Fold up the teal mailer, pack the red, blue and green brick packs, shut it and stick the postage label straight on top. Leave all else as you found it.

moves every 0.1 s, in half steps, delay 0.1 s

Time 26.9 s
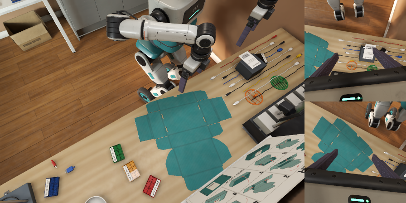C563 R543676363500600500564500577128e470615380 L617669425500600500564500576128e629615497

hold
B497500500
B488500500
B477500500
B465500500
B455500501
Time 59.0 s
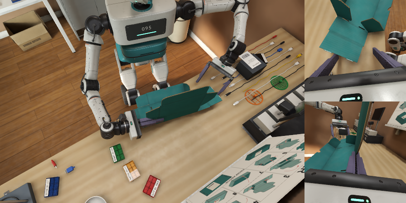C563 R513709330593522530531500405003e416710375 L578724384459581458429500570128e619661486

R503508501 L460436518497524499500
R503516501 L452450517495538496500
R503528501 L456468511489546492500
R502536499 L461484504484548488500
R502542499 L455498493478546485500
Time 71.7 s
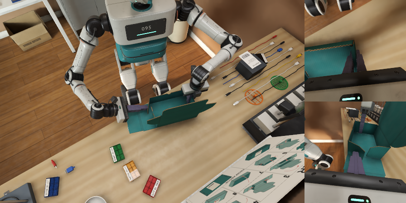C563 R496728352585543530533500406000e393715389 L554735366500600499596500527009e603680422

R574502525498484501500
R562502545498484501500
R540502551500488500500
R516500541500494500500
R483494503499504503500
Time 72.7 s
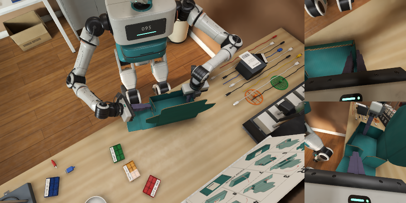C563 R494724352578553533548483414000e395711384 L553735366499600499597501525009e603680422

R433488487439446493500e492476486 L500518504501498506500
R435492486437448494500 L500518504499498507500
R436498481433450494500 L500518504500498509500
R440500479430452493500 L499518503499498507500
R441502476430456493500 L499518503501498506500
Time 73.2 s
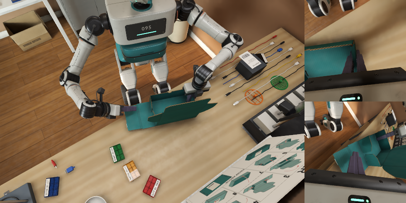C563 R474721347565570529576439479000e388702382 L553735366493600497596508526009e605680425

R438504475434458493500 L499518503501498506500
R431510475454470496500
R430516477478484498500 L497518504502498503500
R457514485493494499500
R488506495
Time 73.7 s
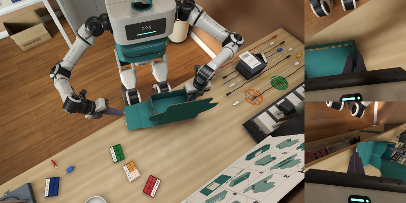C563 R457723341562576517574435519000e378699388 L553735366491599496596510526009e606681426

hold
hold
R504524500
R513544502
R532538507
R550516511499500498540
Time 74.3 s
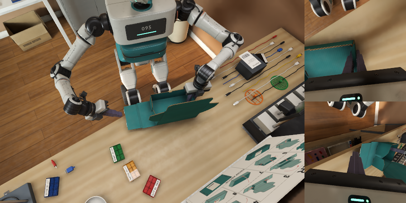C563 R459729342562576517574435520000e378702390 L553735366491599496596510526009e606681426

R555476513502500487500 L497518504503500501500
R564440517507500475540 L493518504503500501500
R577444519508500470540 L496518505504500495500
R588456522507500468536e539538496 L496518505506500490500
R596468524508500473500 L496518505506500490500
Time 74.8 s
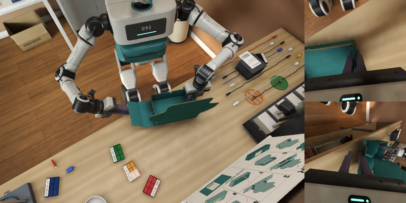C563 R474721346573566519563425517037e383705388 L554735366493600497596507526009e605680425

R596476524506500483500 L497518504505498493500
R592488524500500500500
R583498522495500519500
R559506515491500537500
R532510507487498551500
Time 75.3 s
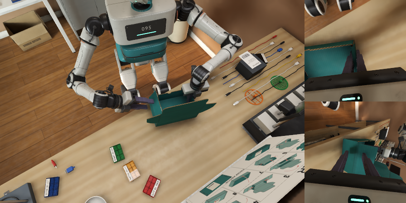C563 R501716353574564520562423516051e400707378 L554735366499600499597502526009e604680422

R513516502484498557500
R507518501485500559500 L497518504503500501500
R507520501485500559500e580424446
R506524499485500559500e574406452
R503538498486500556500e572410464
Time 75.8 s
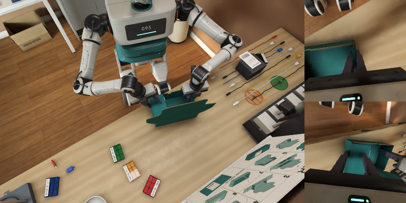C563 R504719354529595508592470525053e421686362 L554735366500600499597500526009e603679422

R502550499486500549493e568424478
R497550499493500529500e535452489
R493544499500500509488e498480497
R490538499
R496534500501500497490
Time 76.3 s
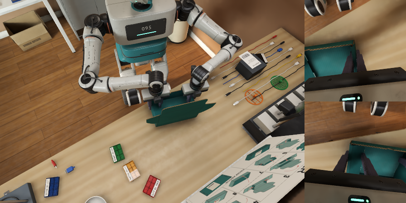C563 R503728354499600499597501526043e430674359 L554735366501600499597500526009e603680422

R490524499502500499480
R490514499502498499478
R489510497
R485506497501500502490
R486504496502500503490
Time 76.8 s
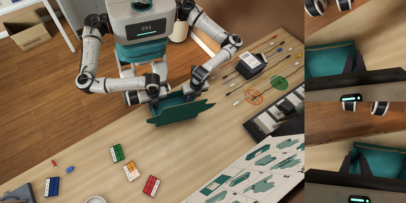C563 R501732353502600499597499526025e426675359 L554735366500600499597500526009e603680422

R489502497500500504490
R492502498500500504490
R492504498500500504491
R494514497500500504491
R495524498500500504492
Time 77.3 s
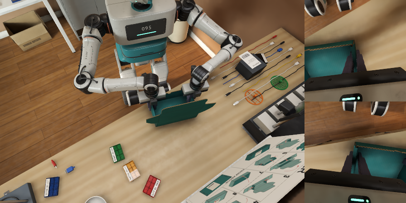C563 R500731353502600500597498525017e425675359 L554735366500600499597500526009e603680422

R495534498500500504492
R496542497502500503492
R497536499503498501487
hold
hold
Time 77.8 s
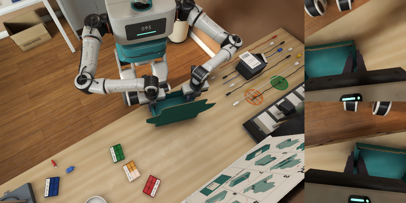C563 R499735353500600499597500526009e425677359 L554735366500600499597500526009e603680422

hold
hold
R503520501
R503518501502500499510 L497516504503500501510
R503512501502500499508 L497510504503500501508
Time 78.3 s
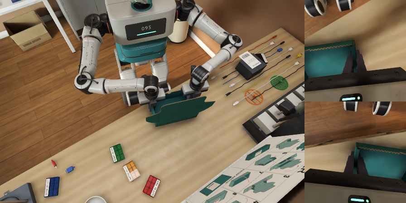C563 R499735353500600499597500526009e425677359 L554735366500600499597500526009e603680422

R503506501502500499513 L497506504503498501513
R503504501 L495504503
L497504502501500502500
hold
hold
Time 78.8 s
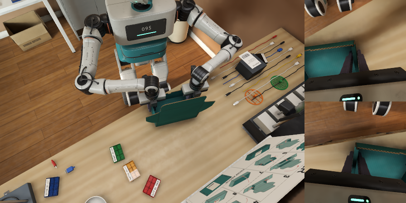C563 R500735353500600500597500526021e425677359 L553735367500600500596500526022e603680422

hold
R499494498 L499496503
R499462498 L500464500
R500424496e505448493 L501424497e503444489
R500406496e505424493 L500406496500502500500e505416488
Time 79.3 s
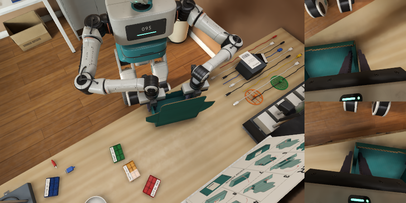C563 R499729353501600500597500526022e425671358 L553729367500600500596500526022e603674421

R499410494e503418496 L504410495e502420492
R491448489e491448500 L514446497e508448502
R482488485 L523488496e508478509
R487508489 L518516495e508500509
R495510496 L505526497
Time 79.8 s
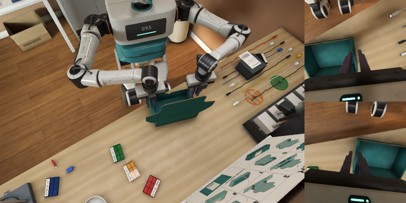C563 R497714350500600500597500526022e423660358 L557715365500600500597500526022e605662421

R499510498 L500528500
R500510500 L500528500
R500512500 L503538501
R501512497 L503548501
L504548503
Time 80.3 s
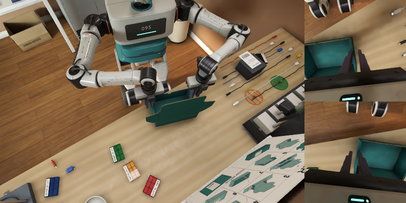C563 R497716350501600500597499526022e423661358 L557717365499600499597501525022e605663422

L504548503
hold
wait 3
R504504495
hold
R503504494
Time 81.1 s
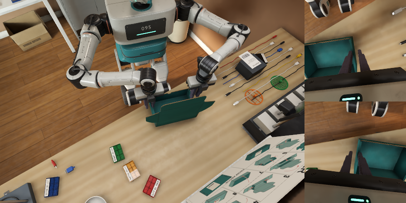C563 R497717350501600500597500526022e423662358 L557717365498600498597502525021e606664422

hold
hold
R503512496 L504534503
R503520496 L504520503
R500528496 L503504501
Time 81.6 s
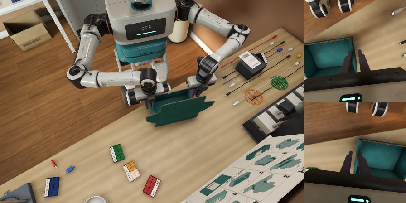C563 R497717350501600500597499526022e423662358 L557717365498600499597502525022e605664422

R500534496 L503488501
R498542497 L500472500
R498548497 L501464497
R498550497 L502478495
hold
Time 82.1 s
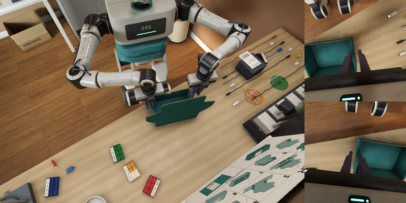C563 R497718350502600500597498526021e423663358 L557712366500600500597500525022e605661421

hold
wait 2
L502504495
L502506492
hold
L502506495
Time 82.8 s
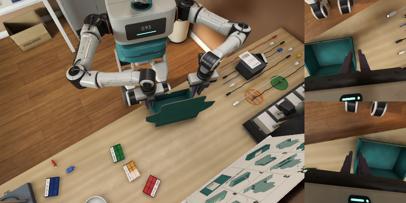C563 R497718350503600500597498526021e422663358 L557711365500600500597500525022e605661421

hold
hold
R498520497 L522490506
R494490494498504505500 L546480518e525476536
R477456488496510505500 L572480531e539470561
R451430482489518501500e458444507 L591482543
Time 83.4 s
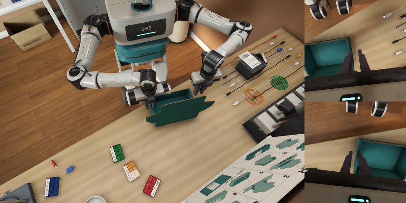C563 R497717349501600500597499525022e423662358 L562709367500600500597500525022e607659425

R420452472485532502500e425446514 L599488550
R398488461482542501540e409474521 L602494551
R391504449480544502540 L601492549
R398504436480544502540 L597490546
R415504417481542504540 L582492539
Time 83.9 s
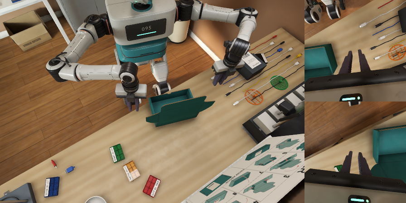C563 R474708339498599486600501493027e403653362 L589705380499600500597501525022e618658447

R434508402482538505533 L562496529
R453512391485532506500 L536500514
R469514384488528507500 L512502505
R477514382488528507500
R479514381487526505500
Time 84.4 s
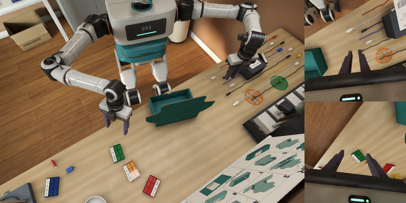C563 R457710312487596474591502459082e400655363 L603704387500600500597500525022e620658457

R480512383487524505500
R482512386487524505500
R486510405487520505500
R489508428490514506500
R498504460495508503500
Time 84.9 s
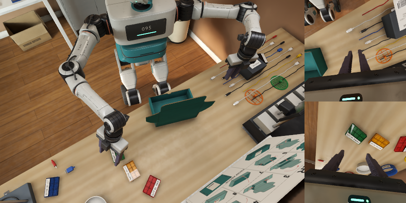C563 R451713279474591469578500437082e423656358 L603704387500600500597500526022e620658457

R504502486
hold
hold
hold
hold
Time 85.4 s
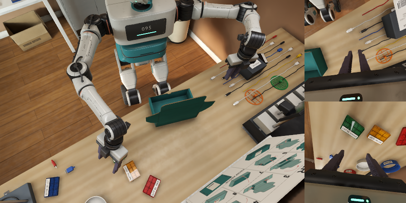C563 R451713276473591468576500435082e425656358 L603704387500600500597500525022e620658457

R501500502 L498498501
R500500504 L497498504
L499498503
hold
hold
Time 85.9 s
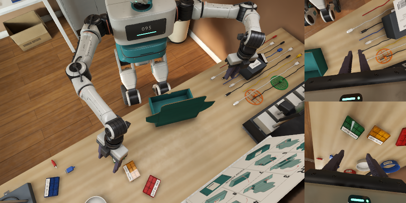C563 R451713277473591468576500436082e424656358 L603704388500600500597500525022e620658457

hold
B502500506
B508500520
L503502501 B516501537
R503502498 B522501551
R504502500 L503502501 B524501557
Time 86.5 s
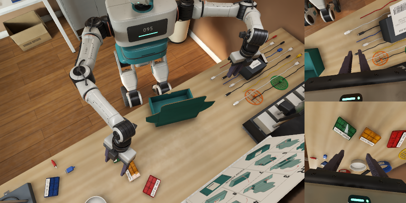C563 R468713270476591466581500442082e437656347 L610704393500600500594500533022e622658466

R503500501 B523501554
B519501544
B513500529
B505500512
R493500499 L496498497
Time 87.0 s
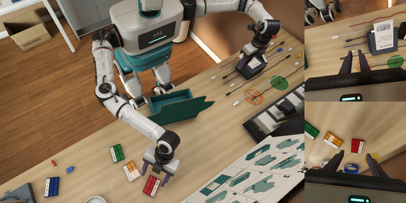C563 R504713261481591462590500456082e458656333 L624704406500600500588500548022e623658478

hold
R500500500 L500500500
hold
hold
hold
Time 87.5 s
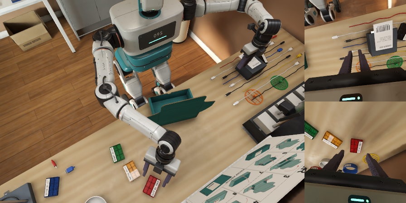C563 R503713261481591462590500456082e457656334 L623704406500600500588500548022e623658477

R498524492500498500500
R494550485
R489570476500498500500
R489578472
R491568475
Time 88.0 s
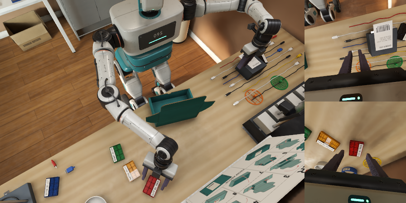C563 R501727256482591462590500457082e459663334 L623704406500600500588500548022e623658477

R492548482498498501493
R494524490
hold
hold
R500498500500500500493
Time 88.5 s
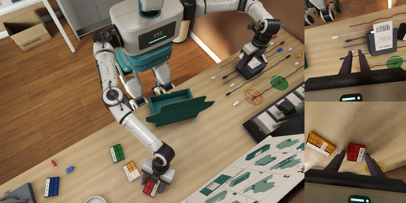C563 R500734254482590461591500458075e461667334 L623704406500600500588500548022e623658477

hold
R500500500500500500493
hold
R500500500500500500493
hold
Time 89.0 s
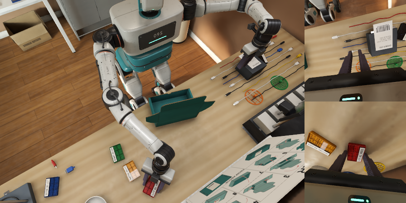C563 R500734254482590461591500458057e461667334 L623704406500600500588500548022e623658477

R500500500500500500493
hold
R500496500 L495500496501498502500
R500470500 L477494476502484508500
R498440501 L457490453505466518500
R486418517502498499500 L436484430509452525500
R475414537502494499500 L423482415509442529534
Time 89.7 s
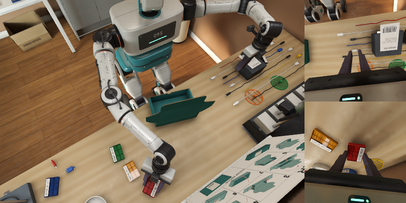C563 R499725254482590461591500458057e456661333 L617702398490599502577506563022e624657465

R460440555502490499500 L423482415509444529500
R451472569500486500500 L432482424508448527500
R445486577501484502500 L433482421507448526500e486490442
R435484589503484501500 L425480411508442527500
R432484600504482500500 L422476402510440531500
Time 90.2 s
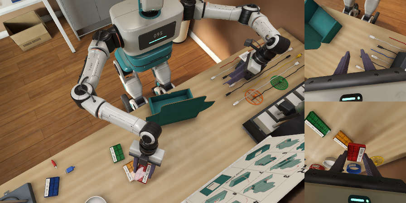C563 R488713269487590458595499468057e432656333 L598698377465594500537514592051e621656449

R435484605503480501500 L430472392510444531500
R442486608503480501500 L444470387511452528500
R451488612503482501500 L458470384512462525500
R460490617503482501500 L468470390510470522500
R469492621504480503500 L476474408507478517500
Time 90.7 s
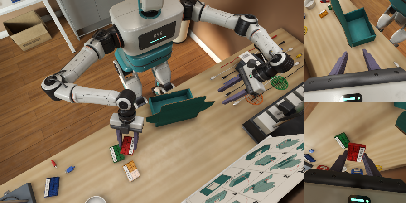C563 R471707301496590457599499488057e399657345 L580689344442580488484503599056e606654421

R482492623508480502500 L485482437503484510500
R498490623518480504500 L496490468500492504500
R523490615520480507500e522474486
R562496594513480507500
R596504570504484503500
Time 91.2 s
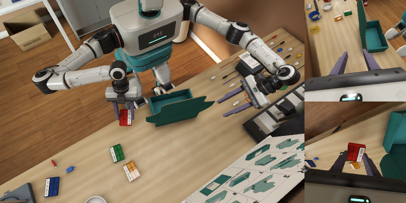C563 R471705333500594465600503508057e400653345 L577685333437576485474498597056e598652413

R615512546495488498500
R621514528487488493500
R626514524489488492500
R626510524493490492500e627492481
R623510523497490495500e622490496
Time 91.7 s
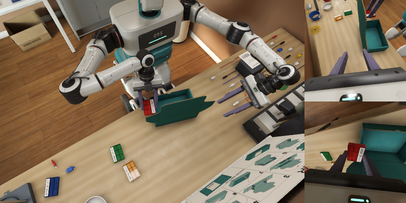C563 R500707343506591459598502518057e431649334 L578686333437576484474499597056e598652413

R615508521501490497500
R597506517501492497500
R570504511501494497500
R535502506
hold
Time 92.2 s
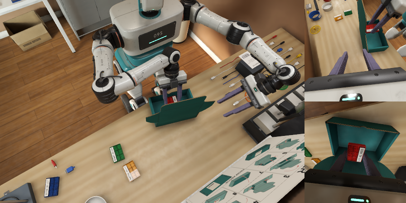C563 R528709349510591459597501525057e459648335 L578686333437576484474499597056e598652413

hold
hold
hold
hold
R499500498
R498498497
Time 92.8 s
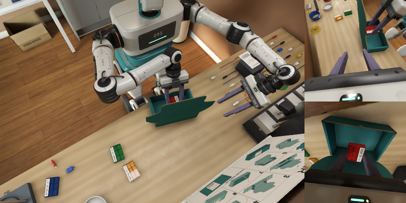C563 R529709349511591459597500526057e458648335 L578686333437576484474499597056e598652413

hold
R500500500
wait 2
R500514504
R502532508
R504550507
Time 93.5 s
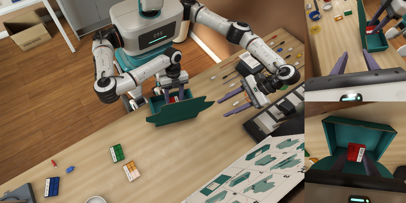C563 R528710349511591460597500526057e459649335 L578686333437576484474499597056e598652413

R502564503
R500570500
R500566500
R500552500
R501538502499500498517
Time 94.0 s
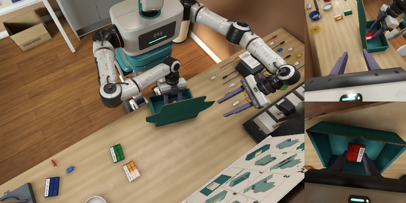C563 R529727350511591459597500526057e461658334 L578686333437576484474499597056e598652413

R500522500
R500506500
hold
hold
hold
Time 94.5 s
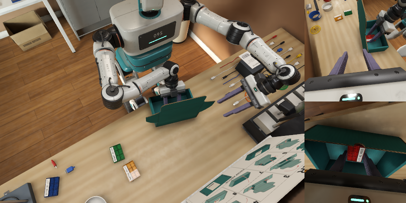C563 R529733350511591459597500526057e461661334 L578686333437576484474499597056e598652413

hold
hold
R500498500
R500474500
R500444500
R497416499
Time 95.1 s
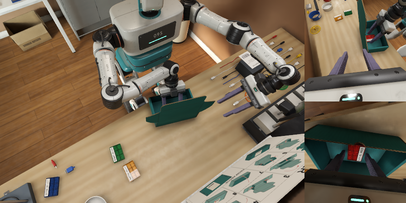C563 R529729350511591459597499525074e460657334 L578686333437576484474499597056e598652413

R493398499501502502500
R459418493505516497500
R415454483511532491500
R390482479515542487500
R384496478517546486500
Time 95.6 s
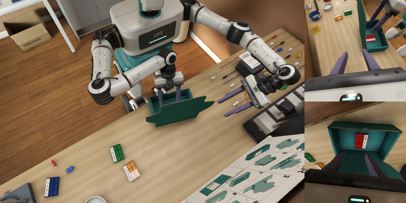C563 R516709347509592463599494509074e442650333 L578686333437576484474499597056e598652413

R382502477516548488500
R382504477517552490500
R382504474517560490500
R384504469518564492500e372514553
R387504462518568492500
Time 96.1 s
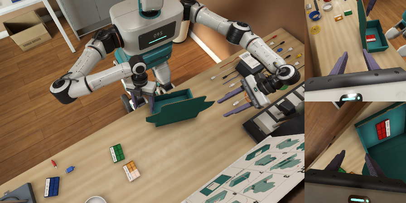C563 R484709340505597475589484458074e405655342 L578686333437576484474499597056e598652413

R391504453516570491500
R400504439512568493500
R409504427510566494500
R421506416506564494500
R428506408503560496500
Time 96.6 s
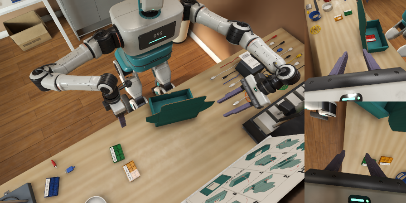C563 R456710324501599487543488411074e385660357 L578686333437576484474499597056e598652413

R432506403500558496500
R435506401500558496508
R432508403499558494500
R427508406498560492500
R421508412494560490500
